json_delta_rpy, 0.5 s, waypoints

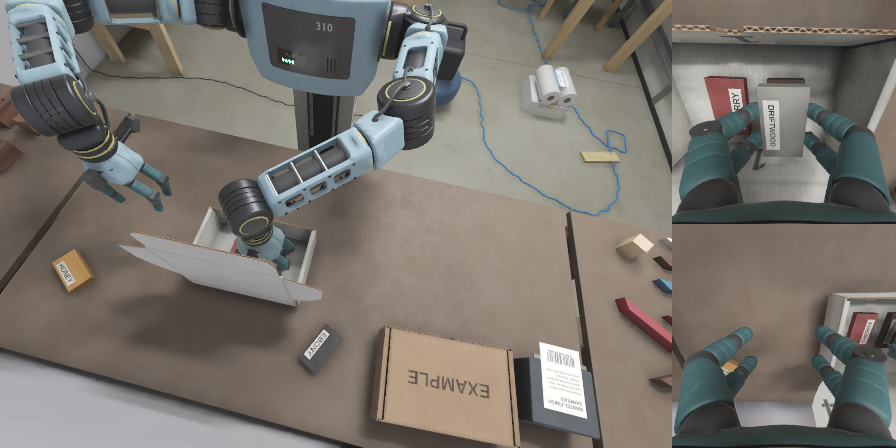R 510 -250 957, 0 0 -100, 2 100 0, 64, tips 18 -40 131, 19 40 131, -19 40 131, -19 -40 131. L 556 8 863, -1 0 -100, 1 100 0, 42, tips 18 28 130, 19 -30 131, -19 -30 131, -19 28 131. Base. Camera 758 163 1489, -45 -4 -89, -19 98 6

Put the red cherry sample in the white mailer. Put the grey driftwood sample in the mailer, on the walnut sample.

{"right": {"position": {"x": -0.3, "y": -1.2, "z": -0.5}, "rotation": {"roll": 0.0, "pitch": 0.1, "yaw": 0.0}, "thumb": {"thumb_x": 0.0, "thumb_y": 0.1, "thumb_z": 0.0}, "index": {"index_x": 0.0, "index_y": -0.1, "index_z": 0.0}, "middle": {"middle_x": 0.0, "middle_y": 0.1, "middle_z": -0.1}, "ring": {"ring_x": 0.0, "ring_y": -0.1, "ring_z": 0.0}}, "left": {"position": {"x": 0.9, "y": -0.3, "z": -29.4}, "rotation": {"roll": -0.1, "pitch": -0.4, "yaw": -0.5}, "grip": 0.24, "thumb": {"thumb_x": 0.0, "thumb_y": -27.1, "thumb_z": -10.0}, "index": {"index_x": 0.0, "index_y": 43.8, "index_z": -21.6}, "middle": {"middle_x": 0.0, "middle_y": 43.8, "middle_z": -21.7}, "ring": {"ring_x": 0.0, "ring_y": -42.6, "ring_z": -21.5}}, "base": {"forward": 0.0, "left": 0.1, "turn_left": 0.0}}
